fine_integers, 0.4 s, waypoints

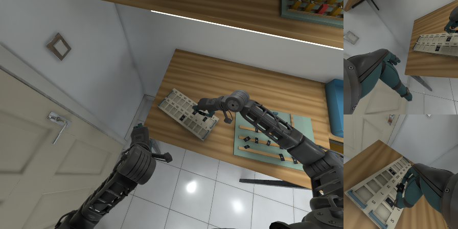R 468 -253 68, 0 -1 -100, 64 77 -1, 19, tips 17 23 107, 17 69 108, 6 45 63, -10 42 56. L 368 48 179, 0 0 -100, -100 0 0, 96, tips 15 12 123, 21 -106 124, 4 -106 125, -13 -107 122. Base. Head -15 66. Camera 217 -16 757, 39 -11 -92, -27 -96 0
46787,-25337,6801,10662,29522,-99,1895,1730,2298,10670,1704,6922,10815,633,4465,6292,-981,4220,5628,36773,4769,17939,-22207,22199,6,9600,1504,1198,12309,2111,-10565,12424,396,-10618,12530,-1255,-10690,12154,0,0,0,-2686,11596

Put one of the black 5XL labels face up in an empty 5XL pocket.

50390,-19230,6851,2015,31329,27,379,1753,2664,10495,1797,6286,10590,634,4467,6283,-979,4223,5620,36771,4769,17908,-22215,22212,2,9600,1504,1197,12309,2111,-10564,12424,396,-10617,12530,-1255,-10690,12154,13,-3,0,-2686,11596
